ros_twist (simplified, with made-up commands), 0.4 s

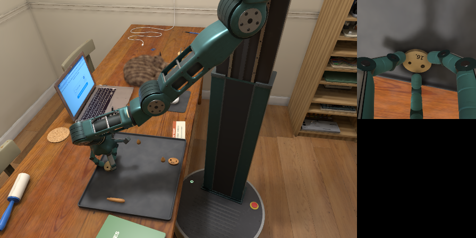R 309 -397 29, 0 0 -100, 100 2 0, 40, tips 0 -28 152, 25 14 152, -25 14 152. Base. Camera 760 143 827, -67 -33 -67, -43 90 -2

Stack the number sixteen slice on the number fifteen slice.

twist: {linear: {x: -0.001, y: 0.000, z: -0.003}, angular: {x: 0.00, y: 0.00, z: 0.00}}
gripper: {position: 0.035}
thumb: {thumb_x: 0.000, thumb_y: 0.014, thumb_z: 0.001}
index: {index_x: -0.011, index_y: -0.005, index_z: 0.000}
middle: {middle_x: 0.011, middle_y: -0.005, middle_z: 0.000}
cmd_vel: {linear: {x: 0.000, y: 0.000}, angular: {z: 0.000}}
